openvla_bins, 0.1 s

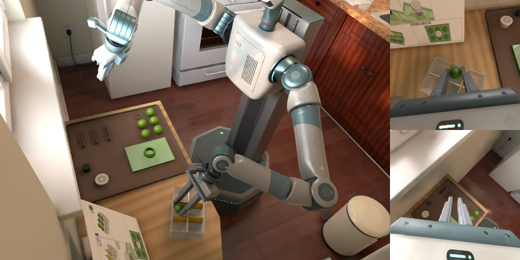R -326 -196 1020, -46 39 80, 50 -62 60, 17. L -54 276 1033, -56 71 43, -47 -70 54, 38. Base. Camera 1041, 11 -65 -75

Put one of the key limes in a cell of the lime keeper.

128 128 128 128 128 128 33 128 128 128 128 128 128 69 128 128 128
